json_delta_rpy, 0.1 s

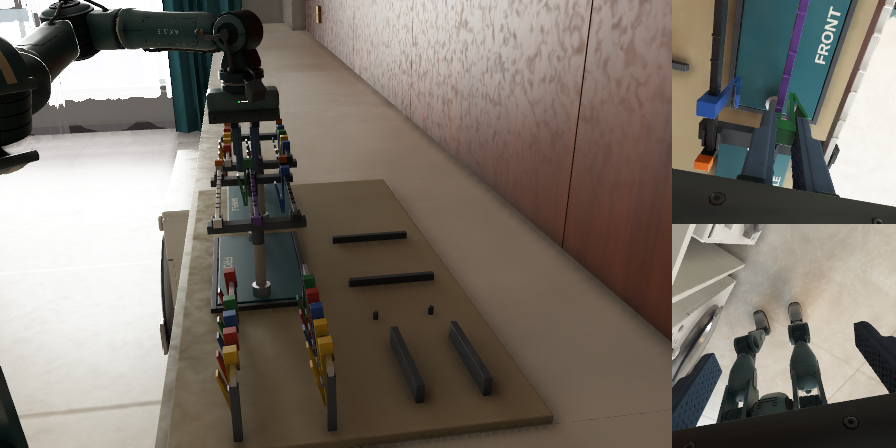R 395 -133 258, 0 0 -100, 0 -100 0, 110. L 158 570 174, 0 0 -100, -72 -69 0, 14. Base. Camera 878 -189 481, -54 75 -37, 82 58 -2

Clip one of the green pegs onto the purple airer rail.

{"left": {"position": {"x": 1.9, "y": 2.6, "z": -0.3}, "grip": 0.00}}
